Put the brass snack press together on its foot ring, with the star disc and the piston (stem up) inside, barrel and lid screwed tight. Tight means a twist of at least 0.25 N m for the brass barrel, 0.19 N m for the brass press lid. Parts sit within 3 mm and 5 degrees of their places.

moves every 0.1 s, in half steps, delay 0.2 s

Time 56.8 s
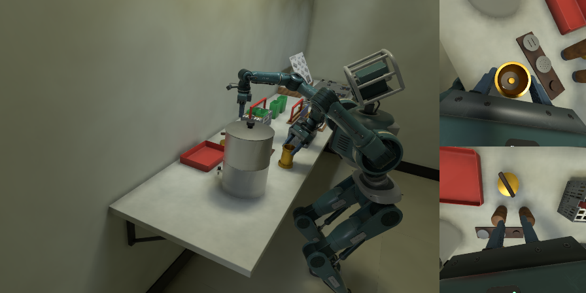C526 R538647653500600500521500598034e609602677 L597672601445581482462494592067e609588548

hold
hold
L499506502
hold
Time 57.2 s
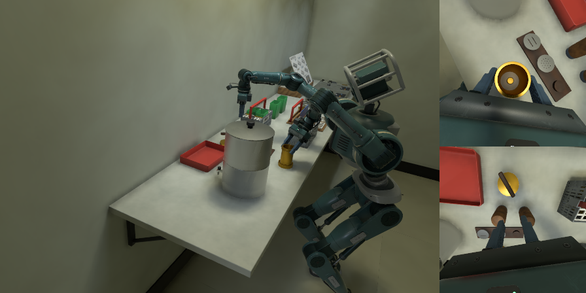C526 R538647652500600500521500598034e609602677 L596673602447581476462502592067e609590552

hold
L499504502503500499515
L500502500503498497500
L501500498509488491500
L503498497516472483500
L505500498519448478500
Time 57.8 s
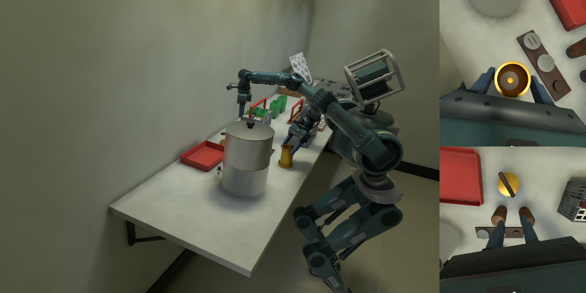C526 R538647653500600500521500598034e609602677 L596673602449582476460502592081e608590551

L505502498519426478500
L505502498520408481500e486516491
L505502498525398485500
L506502501527396490500
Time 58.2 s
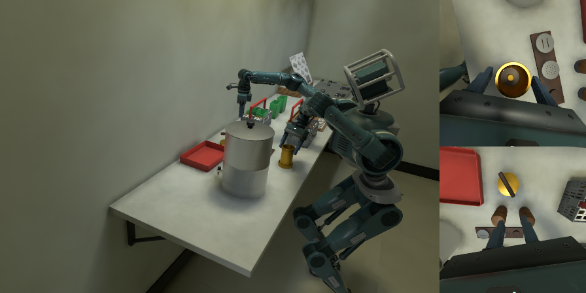C526 R538647653500600500521500598034e609602677 L597673602473592471425499567082e604594547

L505502503528396493500
L503500503529396500500e496490456
L501500503528394506500
L500500504526394510500
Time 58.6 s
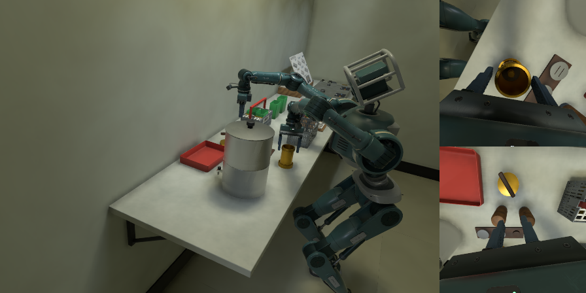C526 R538647653500600500521500598034e609602677 L598673602500598480400499495082e602595540

L500500504523396513500e523460473
L499500502513396510500
L500498500505394504500
L502500501500394500500
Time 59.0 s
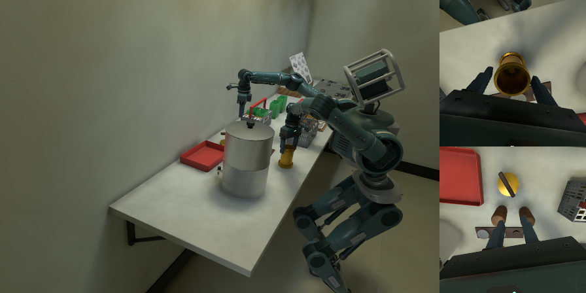C526 R538647653500600500521500598034e609602677 L598673603501600498425499433082e605589534

L502500501500394500500
L502500501500394500500e536466528
L502500501500394500500
L500500500498394499500
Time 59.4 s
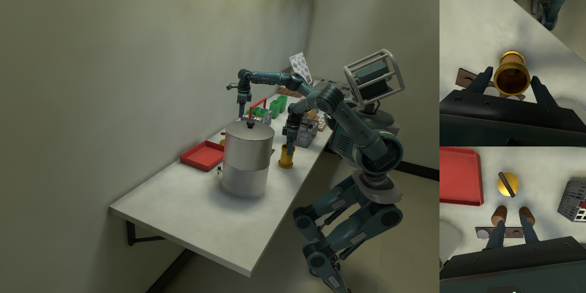C526 R538647653500600500521500598034e609602677 L598673603499600500504500400082e613580539

L500498500501396498500
L500498500501396498500e528482522
L502500501500394500500e522486519
L501500503498394499500
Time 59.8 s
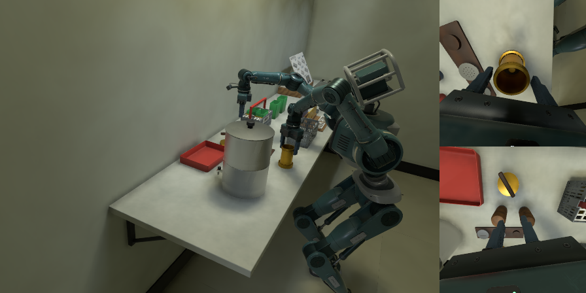C526 R538647653500600500521500598034e609602677 L598673603500600500573500431082e620575544

L502500501499402497500
L500500500500438500500
L500500500500476500500
hold
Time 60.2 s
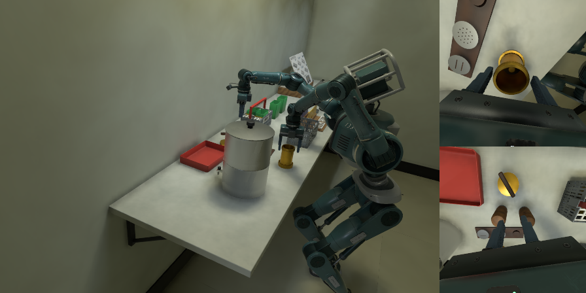C526 R538647653500600500521500598034e609602677 L598673603501600499600499497082e625573549

L500500500
L500500500500502500473
hold
hold
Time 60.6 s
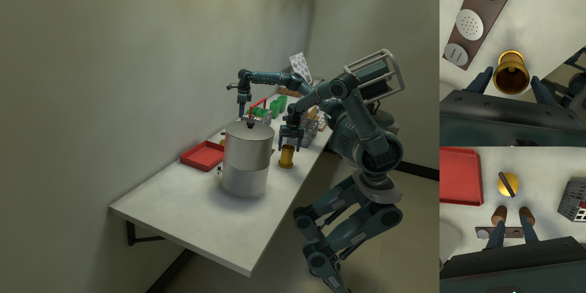C526 R538647653500600500521500598034e609602677 L598673603501600499600499502082e625573549

hold
hold
hold
L500502500500504500500
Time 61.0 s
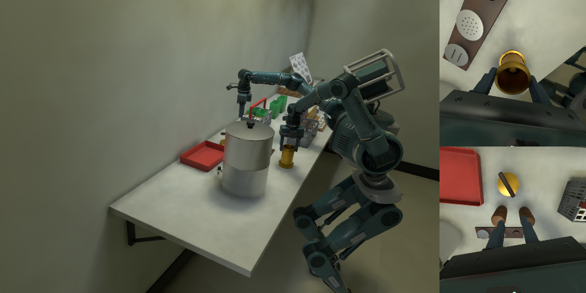C526 R538647653500600500521500598034e609602677 L598673603501600499600499501066e625573549

L499506497500520500500
L497510497500540500500
L495512496500572500500
L495512496502600501500
L495512496501614503500
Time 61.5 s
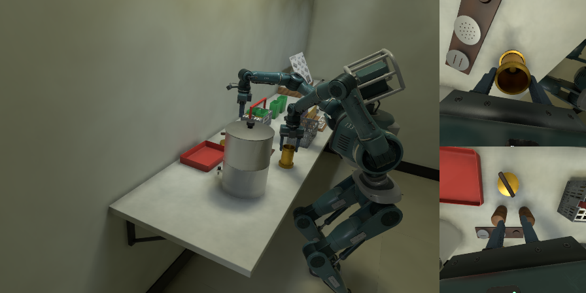C526 R538647653500600500521500598034e609602677 L598673603501600499598499481066e622574547

L494512495501616503500
L494512495501616503500
L494512495501616503500
L495512496501616503500
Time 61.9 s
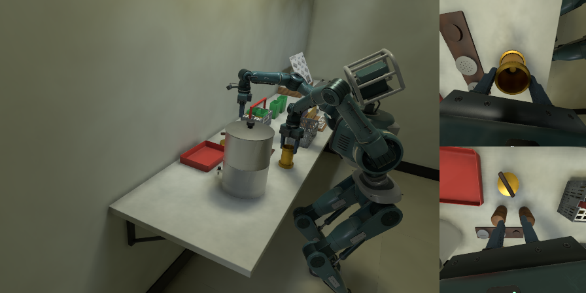C526 R538647653500600500521500598034e609602677 L598673603501600499553499416066e613580540

L495514496501614503500
L495514496502614501500
L495514496500616500500
L495514496500616500500
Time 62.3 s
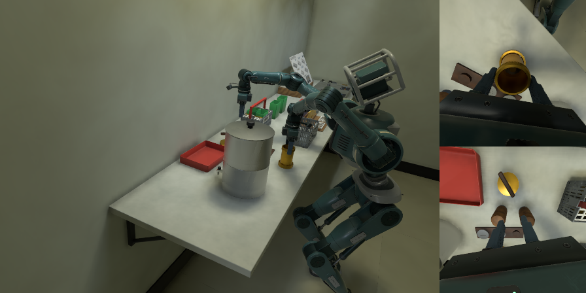C526 R538647653500600500521500598034e609602677 L598673603500600499484499401066e608585536

L495514496500616500500e476536480
L494514493500616500500e478536481
L494514493500616500500e477538483
L494514493500616500500e478538485
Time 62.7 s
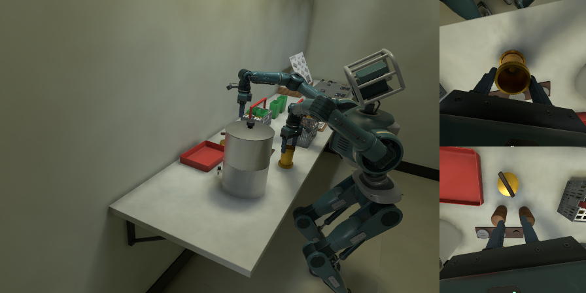C526 R538647653500600500521500598034e609602677 L598673603499600500416499446066e602592532

L496514494499616502500
L495516496499614502500
L494516495499614502500
L494516493500616500500
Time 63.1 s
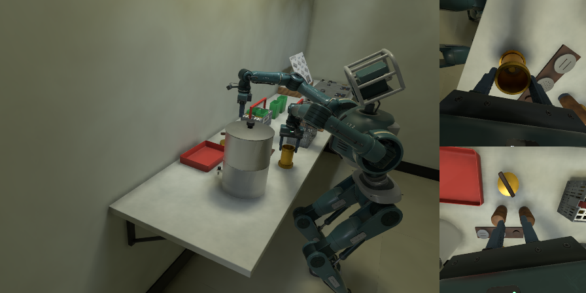C526 R538647653499600500521500598034e609602677 L598673603500600501407499537066e598601529

L494516493500616500500e488532492
L496516494499616502500e490528498
L496516494499616502500e489530495
L496516494499616502500e489532495
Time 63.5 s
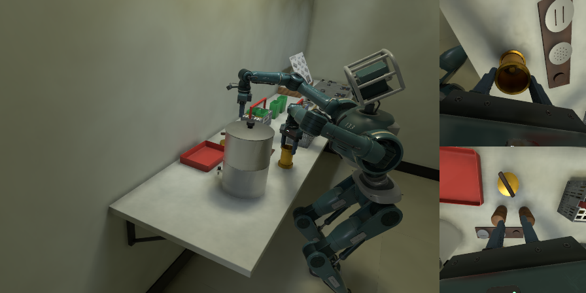C526 R538647653500600500521500598034e609602677 L598673603501600501465499594066e595607527

L496516494499616502500e491528496
L496516494499616502500e492528498
L496516494499608502500e493526497
L496516494499568502500e495518496
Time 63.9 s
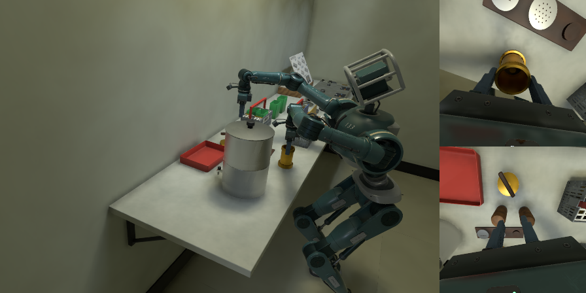C526 R538647653500600500521500598034e609602677 L598673603501600501547499588066e594612527

L496516494499526502500
hold
hold
L496510494498498499515
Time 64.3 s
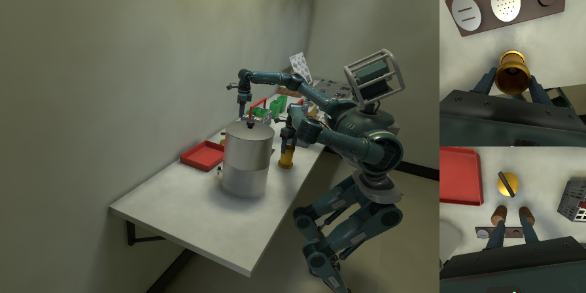C526 R538647653500600500521500598034e609602677 L598673603501600501578499563066e593613527

L496504494498490499500
L495504496500450500500
L500498500501406503500
L502498501500386500500e508472502
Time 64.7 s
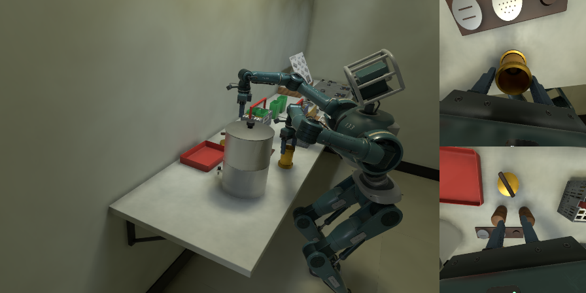C526 R538647653500600500521500598034e608602677 L598674602501600500573499568080e593613526

L501500503500382500500
L499500502500380500500
L500500500500382500500
L500500500501382498500e512470503
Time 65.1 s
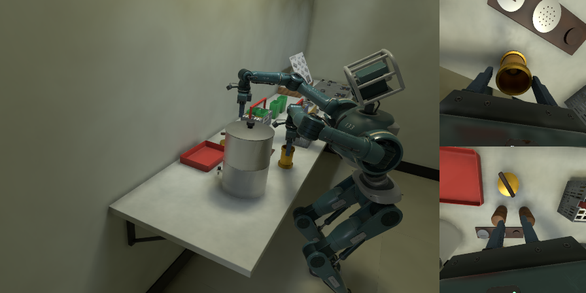C526 R538647653500600500521500598034e609602677 L598674603500600501511499599081e595609527

L502500501500382500500
L501498503500380500500
L502500501502380501500
L500500500502382501500
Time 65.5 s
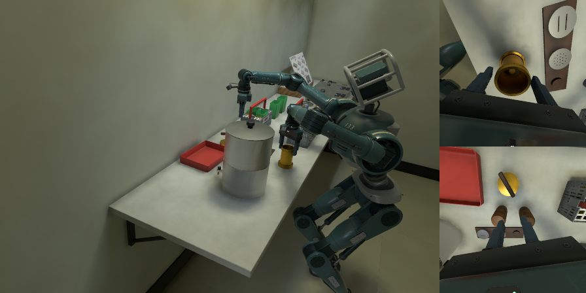C526 R538647653500600500521500598034e609602677 L598674603500600500423500564081e598601528

L502500501501382498500e518464513
L501500503501382498500
L499500502500382500500
L500500500500382500500
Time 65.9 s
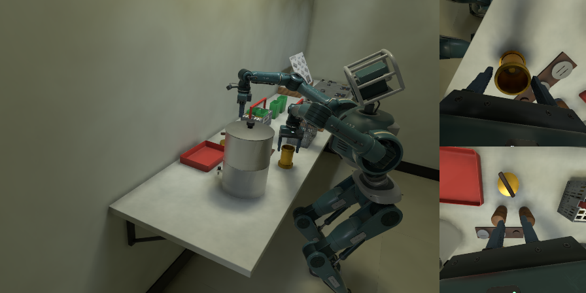C526 R538647653500600500521500598034e609602677 L598674603499600500400500493081e600596530

L502498501500382500500e527462519
L502500501500382500500
L502500501500382500500
L502500501501382498500
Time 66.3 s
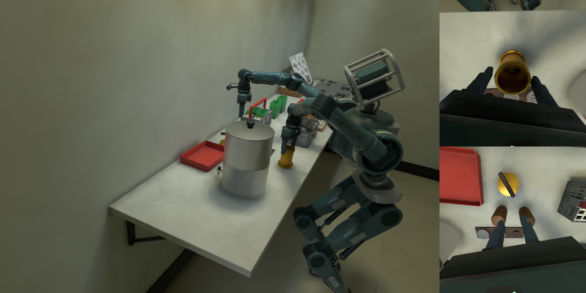C526 R538647653500600500521500598034e609602677 L598674603499600500450499414081e606587535

L502498501501382498500e538464528
L502500501500382500500
L501500503500382500500
L502500501501382498500
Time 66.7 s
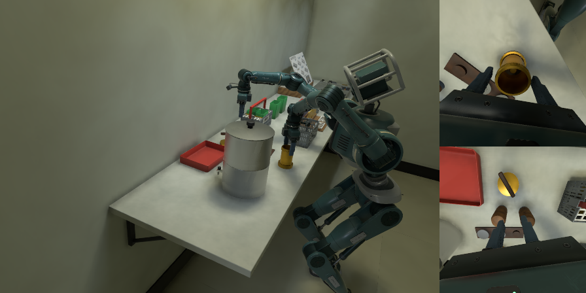C526 R538647653500600500521500598034e609602677 L598674603500600499534499406081e614579540

L502500501501390498500
L502500501498430499500
L500500500498474499500
L500500500500496500500
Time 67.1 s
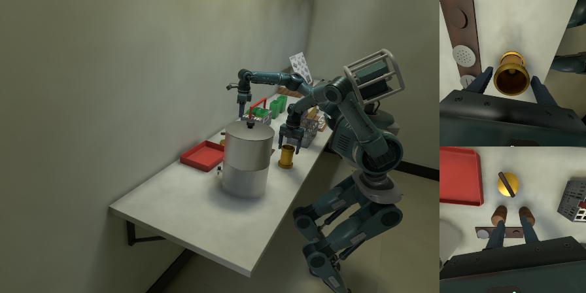C526 R538647653500600500521500598034e609602677 L598674603500600500591499460081e621575546

hold
hold
L500500500500500500473
hold
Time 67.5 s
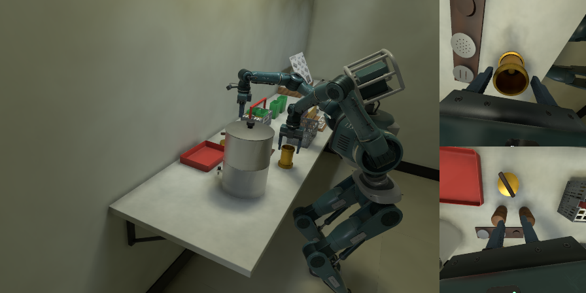C526 R538647653500600500521500598034e609602677 L598674603500600499593499464081e621574546

hold
L500500500
hold
hold
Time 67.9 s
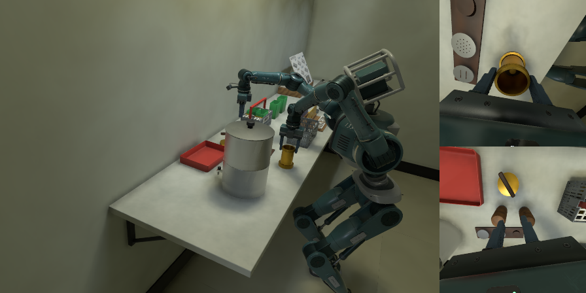C526 R538647653500600500521500598034e609602677 L598674603500600499593499464067e621574546

L500500500500504500500
L495506496500520500500
L493510492500542500500
L491512491500574500500
L494512495499602502500
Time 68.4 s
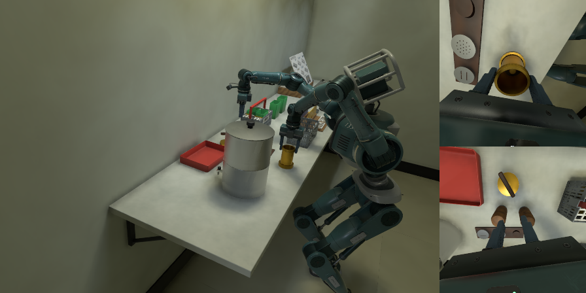C526 R538647653500600500521500598034e609602677 L598674603500600499590499455067e619575545

L495512497499616502500
L495512497500618500500
L496512500500618500500
L497512501500620500500
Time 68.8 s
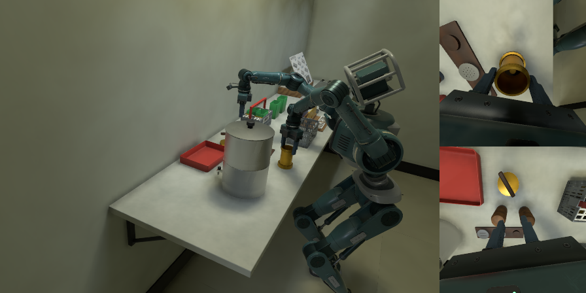C526 R538647652500600500521500598034e609602677 L598674602500600499537499407067e612581538

L497512501500620500500
L500512500500620500500
L502512501500618500500
L502512501498618499500e476536489
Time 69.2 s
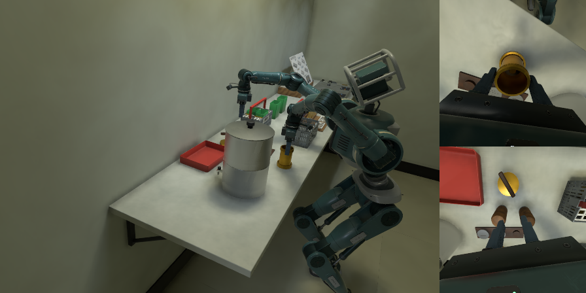C526 R538647652500600500521500598034e609602677 L597674602499600500464499407067e606587534

L504514502498620499500e478534490
L504514502498620499500
L504514500498620499500
L506514501498620499500
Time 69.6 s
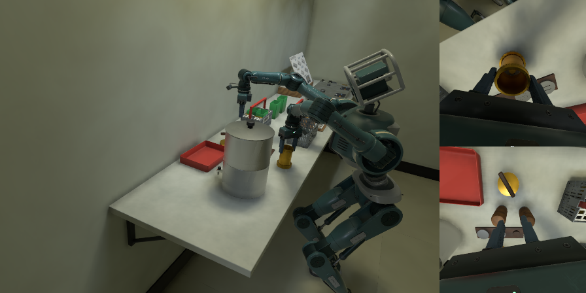C526 R538647652500600500521500598034e609602677 L597674602499600501403499477067e600596529

L506514501498620499500
L507516499498620499500e486534498
L507516499498620499500e486532496
L508516497498618499500e487534499
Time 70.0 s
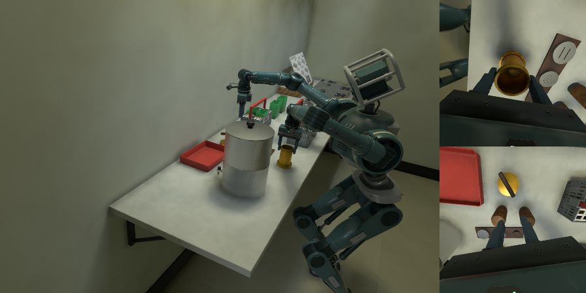C526 R538647653500600500521500598034e609602677 L596673602499600501419498559067e597603527

L508516497496620498500e487534499
L507518494496620498500e488534501
L507518494496620498500e489532499
L506518492496620498500e491530500
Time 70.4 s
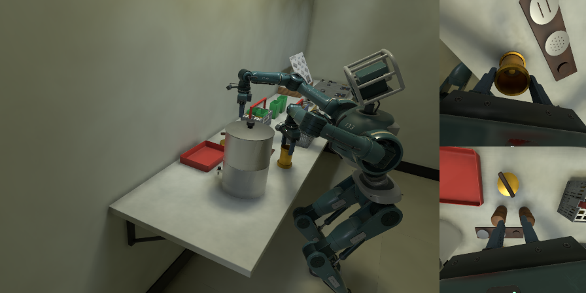C526 R538647653500600500521500598034e609602677 L597673603499600502492498600067e595608526

L506518492496620498500
L503518493496610498500
L498516495498570499500
L498516495498528499500
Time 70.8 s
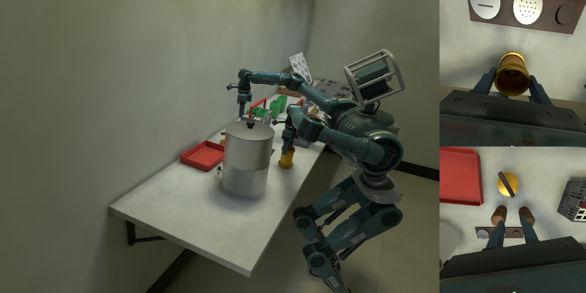C526 R539647653500600500521500598034e609602677 L598674603501600501570499571067e593613527

hold
hold
L496508494500498500514
L496504494500490500500
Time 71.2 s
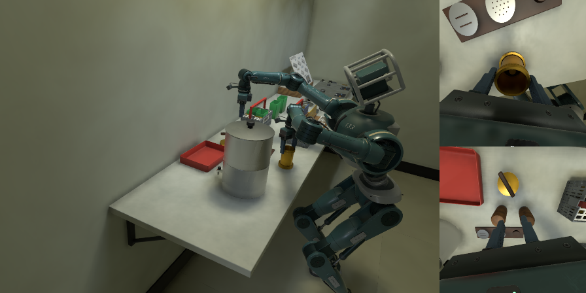C526 R538647653499600500521500598034e609602677 L598674603501600500583499555067e593614527

L497500497500456500500
L502496501500420500500
L501498503500402500500e506476505
L501500503500398500500
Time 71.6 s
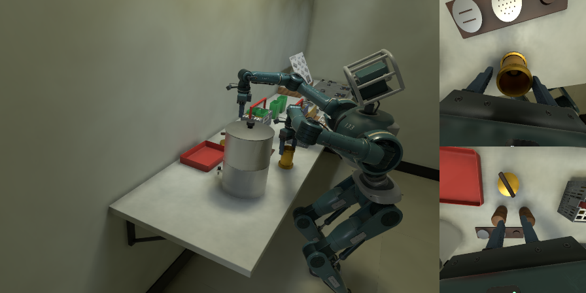C526 R538647652500600500521500598034e609602677 L597674602501600500569499572081e593613526

L501500503501398498500
L502500501501398498500
L499500502500398500500e509474504
L501500503500398500500
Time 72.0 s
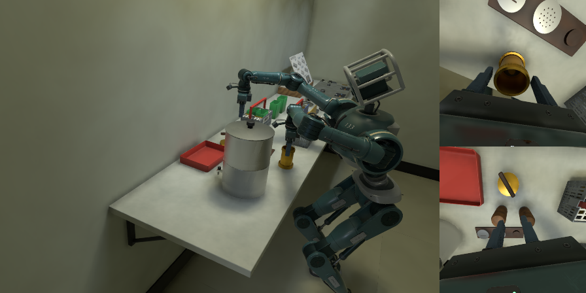C526 R538647653500600500521500598034e609602677 L598674603501600501502499600081e595608527

L501500503500398500500
L502500501500398500500
L502500501500398500500e514470509
L501500503500406500500
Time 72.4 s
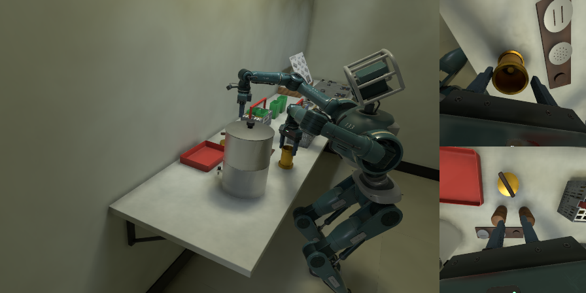C526 R538647653500600500521500598034e609602677 L598674603500600501434500575081e597603528

L499500502500440500500
hold
L500500500502496501500
hold
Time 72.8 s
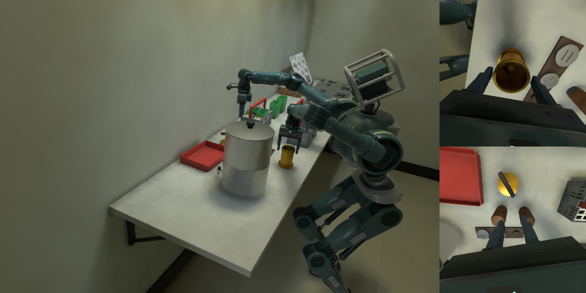C526 R538647653500600500521500598034e609602677 L598674603500600500405500530081e599599530

hold
L500500500500500500473
hold
hold
